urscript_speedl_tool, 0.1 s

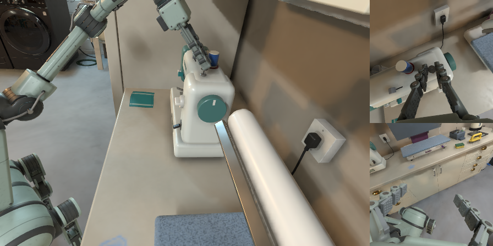R -660 250 84, 81 56 -18, -41 32 -86, 116. L 70 196 546, 61 79 -7, -12 0 -99, 19. Camera 525, 5 60 80, 100 -9 0

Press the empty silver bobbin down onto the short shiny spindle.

speedl(in_tool([0.000, 0.000, 0.000, 0.00, 0.00, 0.00]), a=5) # right
rq_move(0) # right
speedl(in_tool([-0.023, -0.001, 0.034, 0.00, 0.00, 0.00]), a=5) # left
rq_move(225) # left
